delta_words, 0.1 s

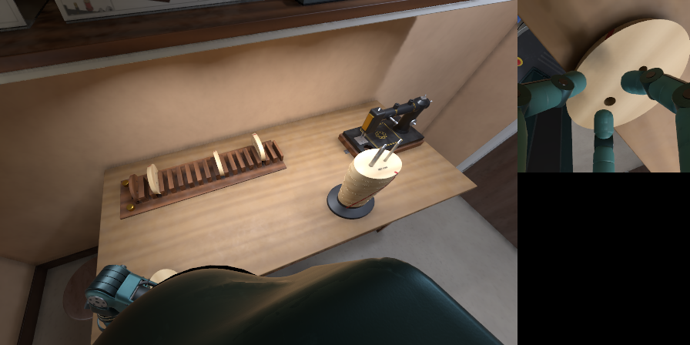R -328 739 49, 14 98 16, 59 -21 78, 35, tips 0 -26 152, 22 13 152, -23 13 153. Base. Head -36 54. Camera 801, 0 81 59, 100 0 0

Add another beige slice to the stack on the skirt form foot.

R left 12 down 11 near 42 tipaway 12 ccw 7 tipright 9 open 1t500500500i501500500m500500500 B500500500
